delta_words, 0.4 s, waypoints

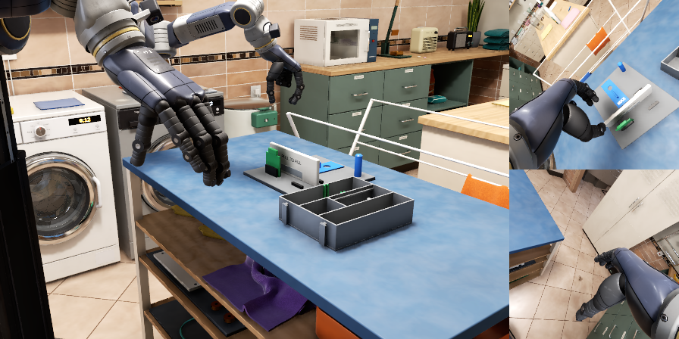R -93 187 569, 0 100 0, 90 0 -44, 96, tips 15 -12 123, 21 106 124, 4 106 125, -13 107 122, -28 104 102. L 70 251 1289, -10 99 -3, -91 -11 -41, 43, tips 15 -18 124, 23 -76 125, 7 -76 125, -10 -41 66, -21 -39 60. Base. Camera 463, 0 32 95, 100 1 0

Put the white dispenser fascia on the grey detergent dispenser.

R right 0 L right 28 down 44 near 26 tipaway 2 ccw 10 tipright 6 open 1t500500500i500500500m500500500r500500500l499501499 B500500500
